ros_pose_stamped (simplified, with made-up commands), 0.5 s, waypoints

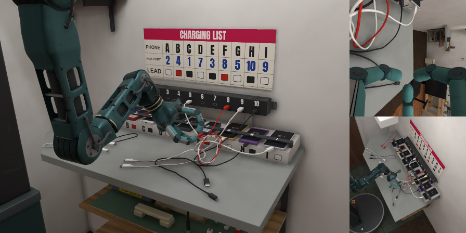R 438 -117 118, 20 -83 -52, -50 -54 68, 22, tips 0 -19 137, 17 10 136, -16 9 136. Base. Camera -311 -579 491, 76 56 -33, 58 -81 -3
pose: {position: {x: 0.4384, y: -0.1175, z: 0.1180}, orientation: {x: 0.853, y: -0.182, z: 0.210, w: 0.442}}
gripper: {position: 0.0217}
thumb: {thumb_x: 0.0000, thumb_y: -0.0195, thumb_z: 0.1366}
index: {index_x: 0.0167, index_y: 0.0096, index_z: 0.1362}
middle: {middle_x: -0.0162, middle_y: 0.0094, middle_z: 0.1360}
base: {forward: 0.0000, left: 0.0000, turn_left: 0.000}

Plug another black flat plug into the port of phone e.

pose: {position: {x: 0.3604, y: -0.1545, z: 0.0730}, orientation: {x: 0.803, y: -0.496, z: 0.128, w: 0.304}}
gripper: {position: 0.0227}
thumb: {thumb_x: 0.0000, thumb_y: -0.0197, thumb_z: 0.1366}
index: {index_x: 0.0170, index_y: 0.0101, index_z: 0.1363}
middle: {middle_x: -0.0163, middle_y: 0.0093, middle_z: 0.1360}
